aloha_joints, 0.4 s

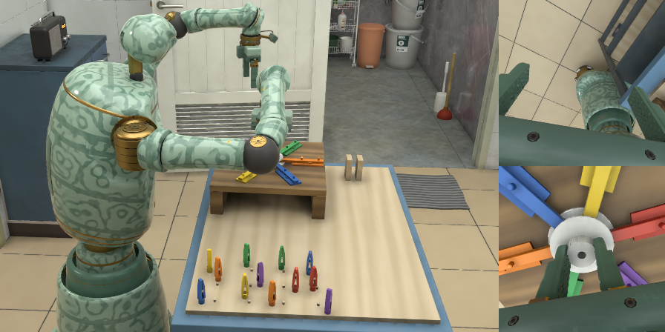R joints 107 31 -71 106 -137 138 133, 495 -120 137, -1 0 -100, -94 35 1, 27. L joints 145 50 -111 94 157 -122 84, 525 298 216, -1 0 -100, 0 -100 0, 110. Torso joints 184. Base. Camera 99 -1628 864, 19 87 -44, 98 -21 1
[2.532, 0.879, -1.934, 1.647, 2.744, -2.138, 1.463, 1.00, 1.865, 0.538, -1.248, 1.841, -2.383, 2.416, 2.326, 0.24, 0.184, 0.000, 0.000, 0.000]

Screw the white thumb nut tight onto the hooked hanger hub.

[2.532, 0.879, -1.934, 1.647, 2.745, -2.138, 1.463, 1.00, 1.860, 0.535, -1.243, 1.838, -2.389, 2.428, 2.411, 0.36, 0.184, 0.000, 0.000, 0.000]
